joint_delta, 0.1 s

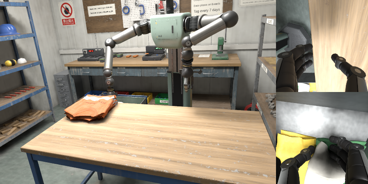R joints 62 55 -122 78 -28 -6 -92, 423 -424 697, 8 4 -100, -89 -45 -9, 35, tips 0 -26 145, 23 26 147, 0 26 146, -23 26 146. L joints 102 57 -124 120 -66 -6 -20, 420 298 964, 0 0 -100, 98 17 0, 45, tips 0 32 145, 23 -31 147, 0 -31 146, -23 -31 147. Torso joints 849. Base. Camera 1734 833 1449, -76 -56 -33, -56 82 -8

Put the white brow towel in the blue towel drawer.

R500500500500500500500494t500506498i500497499m500497499r500498499 L500500500500500500500499t500499500m500500500r500501500 B500500500
